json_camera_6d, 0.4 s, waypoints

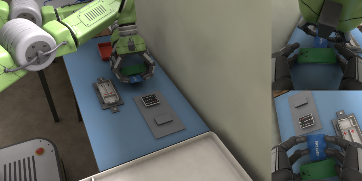R 0 -33 716, 15 95 29, -98 17 -4, 39, tips 18 -30 131, 18 25 131, -18 27 131, -18 -27 131. L -11 -88 777, 32 92 -22, -92 25 -31, 92, tips 18 54 147, 18 -54 146, -18 -61 146, -18 61 145. Base. Camera 513, 5 -71 -71
{"right": {"position": [0.000, -0.033, 0.716], "rotation": [0.090, 0.281, -0.956, -0.985, 0.167, -0.044], "gripper": 0.039, "thumb": [0.018, -0.030, 0.131], "index": [0.018, 0.025, 0.131], "middle": [-0.018, 0.027, 0.131], "ring": [-0.018, -0.027, 0.131]}, "left": {"position": [-0.011, -0.088, 0.777], "rotation": [0.230, -0.297, -0.927, -0.918, 0.248, -0.308], "gripper": 0.092, "thumb": [0.018, 0.054, 0.147], "index": [0.018, -0.054, 0.146], "middle": [-0.018, -0.061, 0.146], "ring": [-0.018, 0.061, 0.145]}, "base": [0.000, 0.000, 0.000]}

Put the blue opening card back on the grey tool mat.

{"right": {"position": [0.001, -0.025, 0.720], "rotation": [0.105, 0.399, -0.911, -0.989, 0.138, -0.054], "gripper": 0.024, "thumb": [0.018, -0.026, 0.130], "index": [0.018, 0.020, 0.128], "middle": [-0.018, 0.020, 0.128], "ring": [-0.018, -0.020, 0.129]}, "left": {"position": [-0.011, -0.084, 0.779], "rotation": [0.235, -0.295, -0.926, -0.917, 0.250, -0.312], "gripper": 0.092, "thumb": [0.018, 0.054, 0.147], "index": [0.018, -0.054, 0.147], "middle": [-0.018, -0.014, 0.142], "ring": [-0.018, 0.013, 0.141]}, "base": [0.000, 0.000, 0.000]}
